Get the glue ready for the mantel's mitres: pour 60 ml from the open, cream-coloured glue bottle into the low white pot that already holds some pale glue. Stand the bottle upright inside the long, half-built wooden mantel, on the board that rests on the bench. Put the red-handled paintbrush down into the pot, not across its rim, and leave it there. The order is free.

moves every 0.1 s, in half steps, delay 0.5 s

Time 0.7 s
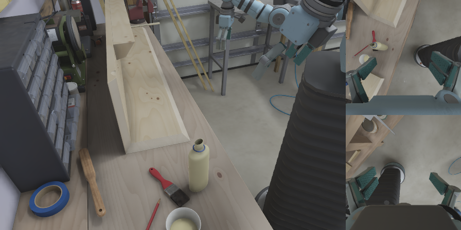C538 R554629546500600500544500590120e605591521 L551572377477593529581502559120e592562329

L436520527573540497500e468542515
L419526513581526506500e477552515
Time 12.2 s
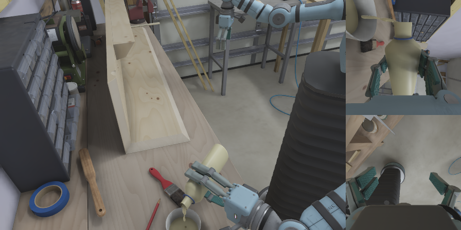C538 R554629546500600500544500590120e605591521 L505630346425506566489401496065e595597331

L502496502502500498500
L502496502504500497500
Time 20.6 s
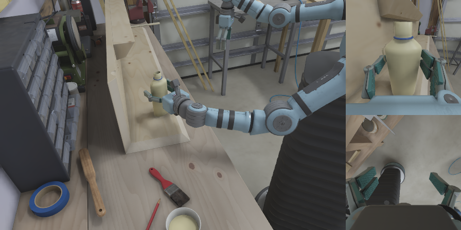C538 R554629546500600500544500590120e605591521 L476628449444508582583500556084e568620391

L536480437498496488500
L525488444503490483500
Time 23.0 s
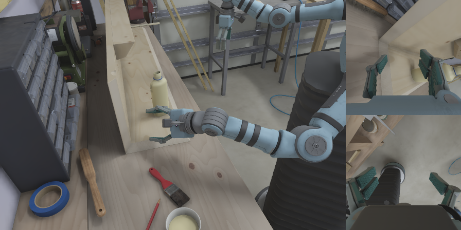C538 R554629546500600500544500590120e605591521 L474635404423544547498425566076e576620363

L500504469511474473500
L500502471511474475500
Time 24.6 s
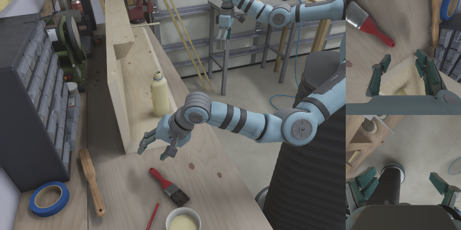C538 R554629546500600500544500590120e605591521 L475639381445581519418443505062e565608367

L516514476515470483500
L515514474515470483500
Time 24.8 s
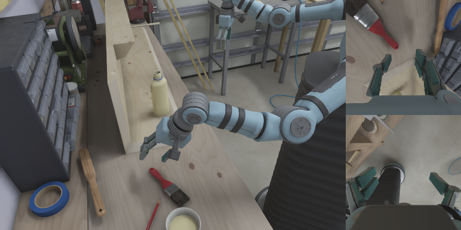C538 R554629546500600500544500590120e605591521 L476640378450585517413451490059e564606368

L515514474515470483497
L514514479513472485500
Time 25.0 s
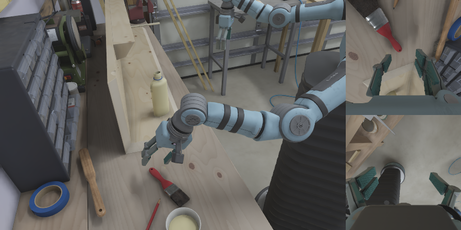C538 R554629546500600500544500590120e605591521 L477641376453587516412456481059e563605368

L513512483512474487500
L511510485510480490500
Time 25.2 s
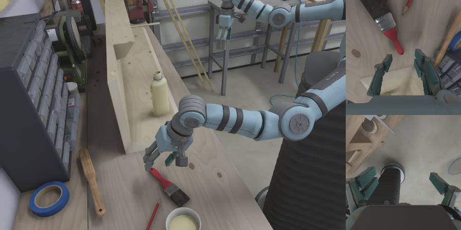C538 R554629546500600500544500590120e605591521 L479643373458590515413465466056e562604368

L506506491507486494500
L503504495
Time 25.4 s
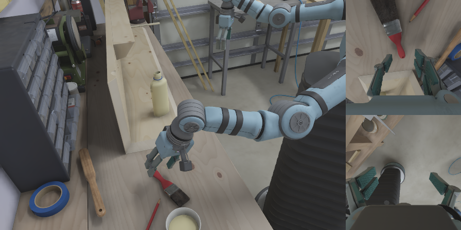C538 R554629546500600500544500590120e605591521 L480645370462591516415473455053e562602367

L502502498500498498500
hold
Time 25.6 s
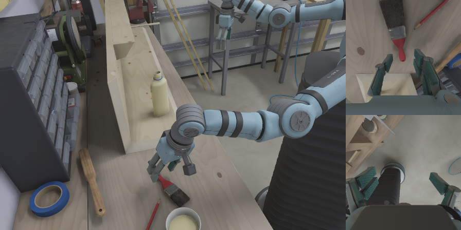C538 R554629546500600500544500590120e605591521 L482646368465592517419480445053e561601367

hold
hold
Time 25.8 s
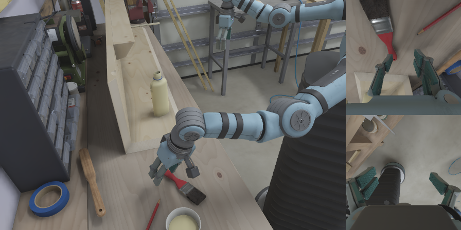C538 R554629546500600500544500590120e605591521 L483647367467593518422484439052e561600367

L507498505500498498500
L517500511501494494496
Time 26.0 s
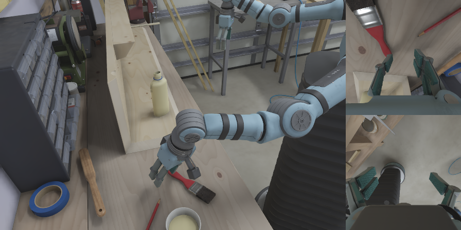C538 R554629546500600500544500590120e605591521 L483648367467593518423485437052e561600366

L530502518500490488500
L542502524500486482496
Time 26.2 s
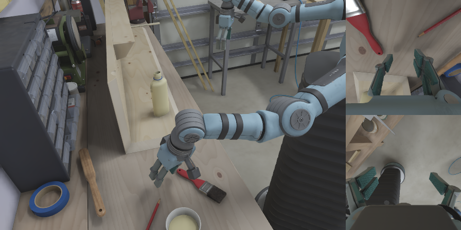C538 R554629546500600500544500590120e605591521 L483648366468593518423486438053e561599367

L549502529502484479500
L547502529502484479500
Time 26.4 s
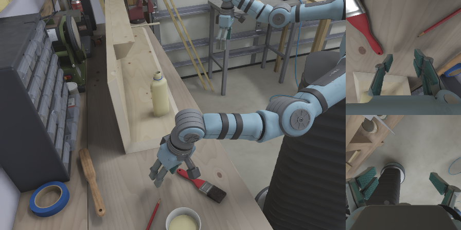C538 R554629546500600500544500590120e605591521 L483648367468593518423486437053e561599367

L538502525501488484500
L526502515501492487500
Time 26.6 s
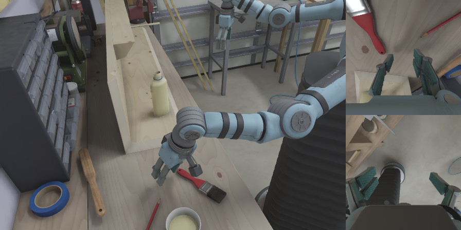C538 R554629546500600500544500590120e605591521 L485648368470594517425488435048e561600366

L514502507
hold
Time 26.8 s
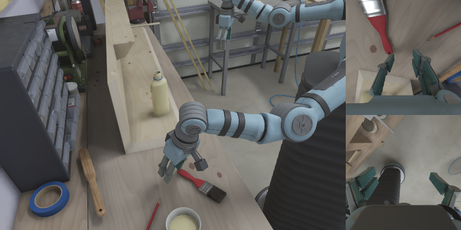C538 R554629546500600500544500590120e605591521 L489648370475596515428492431046e563603366

L502500502
hold
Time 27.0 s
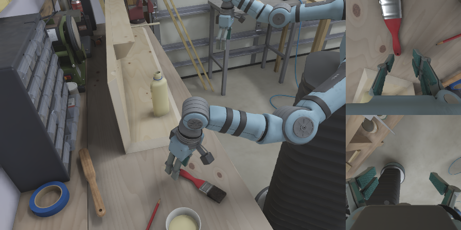C538 R554629546500600500544500590120e605591521 L494648373481597514432497427046e564605366

hold
L500500500500500498497
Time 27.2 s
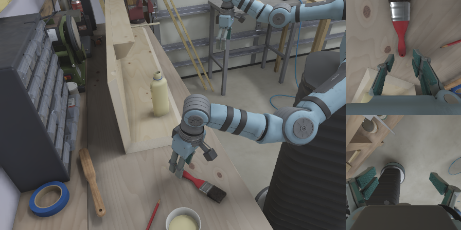C538 R554629546500600500544500590120e605591521 L496648375483598514433499425046e564606366

L500504500
L502508500500498500500
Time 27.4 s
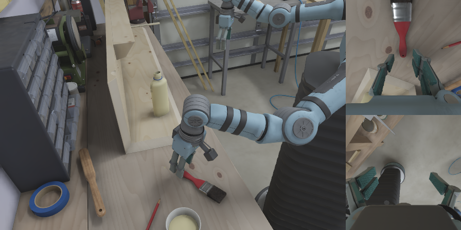C538 R554629546500600500544500590120e605591521 L496648375484598514433500426046e564606366

L502510500
L502508500
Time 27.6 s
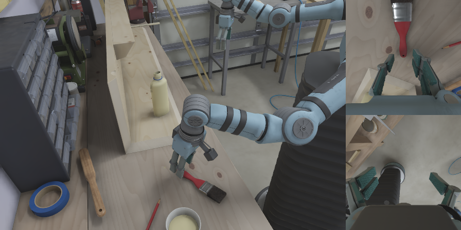C538 R554629546500600500544500590120e605591521 L497648375484598514433500426046e564606366

L502508500
L502510500500498500500
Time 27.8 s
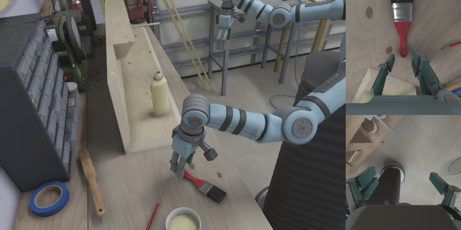C538 R554629546500600500544500590120e605591521 L497649375485598514433500426043e564606366

L502510500
L502510500
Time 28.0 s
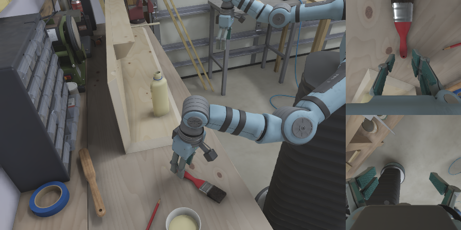C538 R554629546500600500544500590120e605591521 L497649375485598514434500425043e564606366

L502510500
L502510500
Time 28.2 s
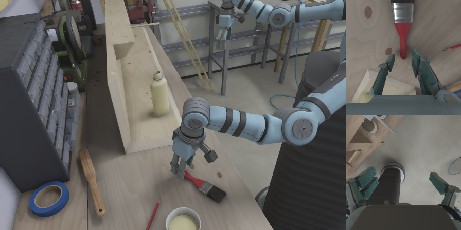C538 R554629546500600500544500590120e605591521 L497650375485598514434500425043e564607366

L500510500
L500510500
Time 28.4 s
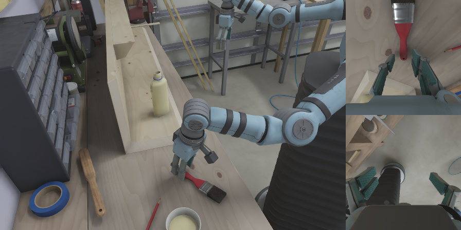C538 R554629546500600500544500590120e605591521 L497652375485598514434500425043e565607366

L500508502
L500508502
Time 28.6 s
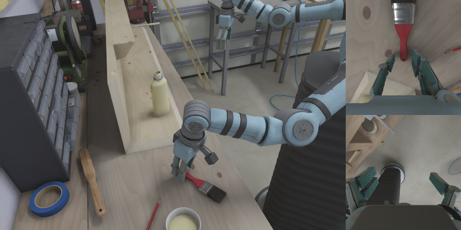C538 R554629546500600500544500590120e605591521 L497653375485598514435500424043e565607366

L500508500
L500500500
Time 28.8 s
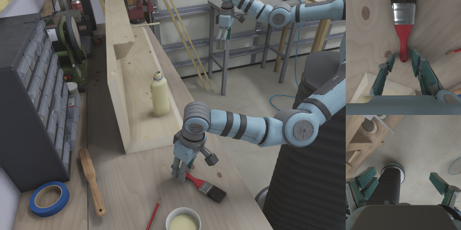C538 R554629546500600500544500590120e605591521 L497654375485598514435500424043e565608366

hold
L500500500
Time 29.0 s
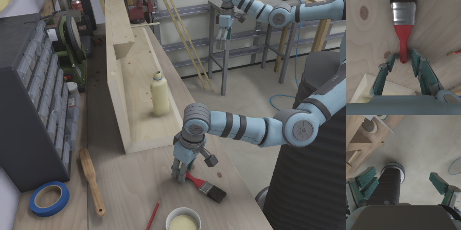C538 R554629546500600500544500590120e605591521 L497655375485598514435500424043e565608366

hold
hold
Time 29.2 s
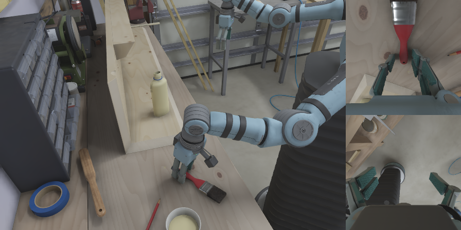C538 R554629546500600500544500590120e605591521 L497655375485598514435500424042e565608367

hold
L500500500500500500475
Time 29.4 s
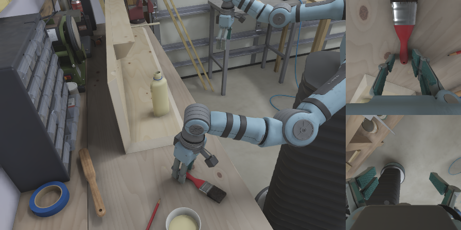C538 R554629546500600500544500590120e605591521 L497655375484598514434500424043e565608367

hold
hold
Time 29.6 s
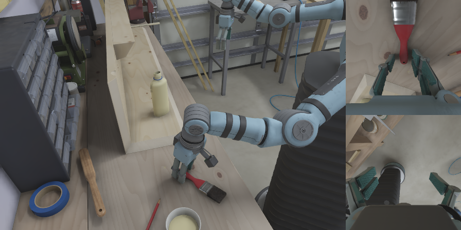C538 R554629546500600500544500590120e605591521 L497655375484598514435500424043e565608367

L502500500
hold
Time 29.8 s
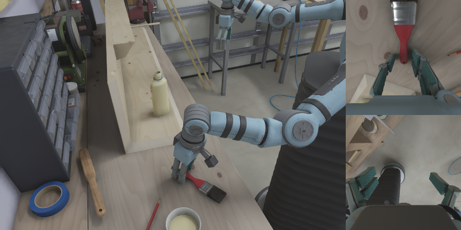C538 R554629546500600500544500590120e605591521 L497655375485598514435500424043e566608367

hold
L500500500500500500494
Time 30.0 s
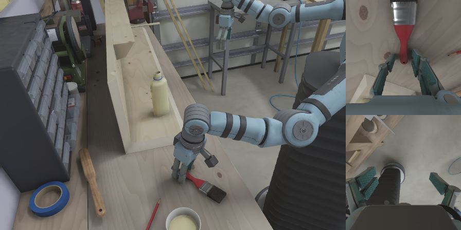C538 R554629546500600500544500590120e605591521 L497655375484598514435500424039e565608367

hold
hold
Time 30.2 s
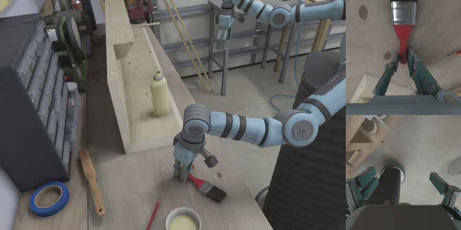C538 R554629546500600500544500590120e605591521 L497655375485598514435500424023e565608367

hold
hold
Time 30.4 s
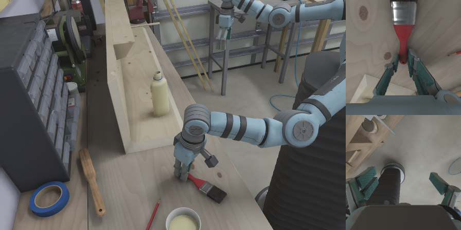C538 R554629546500600500544500590120e605591521 L497655375485598514434500424022e566608366

hold
hold
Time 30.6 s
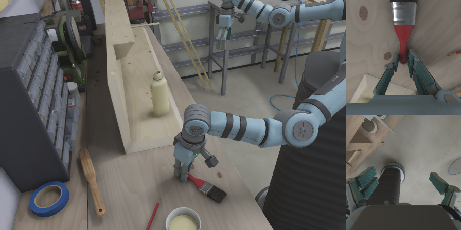C538 R554629546500600500544500590120e605591521 L497655375485598514435500424022e566608367

hold
hold
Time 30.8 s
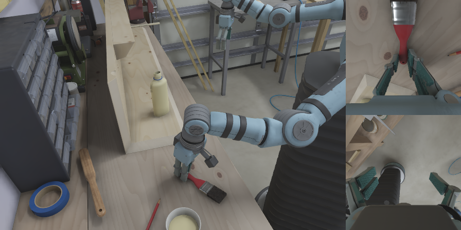C538 R554629546500600500544500590120e605591521 L497655375485598514435500424022e566608367

L499490494500498502500
L498478488503498504500
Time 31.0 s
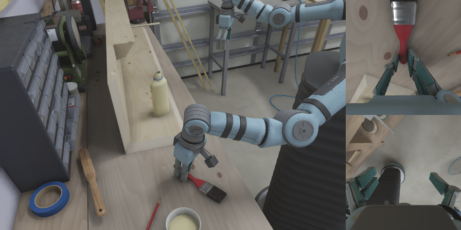C538 R554629546500600500544500590120e605591521 L497655375485598514435500424022e566608367

L497460474506496507500
L494446460509492512500
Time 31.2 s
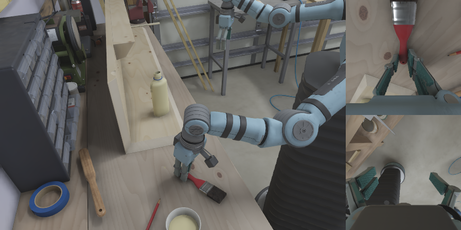C538 R554629546500600500544500590120e605591521 L497655375485598514434500424022e566608367

L491434445512488518500
L486428433515486521500
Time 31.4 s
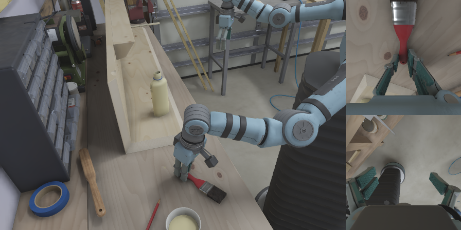C538 R554629546500600500544500590120e605591521 L497655375484598514435500424022e566608367

L481422428518486527500
L477426429518488529500
